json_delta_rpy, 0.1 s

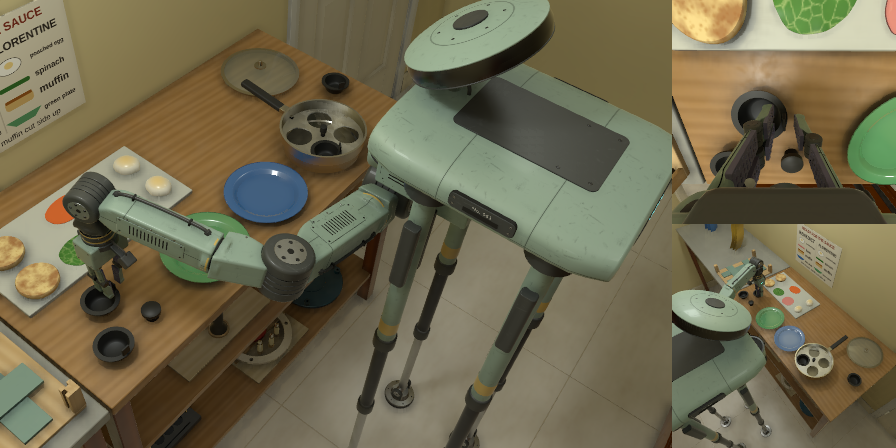R 571 493 55, 0 0 -100, -1 -100 0, 25. Base. Camera -202 970 1226, 33 -57 -75, -81 -58 9

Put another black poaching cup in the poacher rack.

{"arm": {"position": {"x": 0.6, "y": 0.2, "z": -0.8}, "grip": 0.00}}
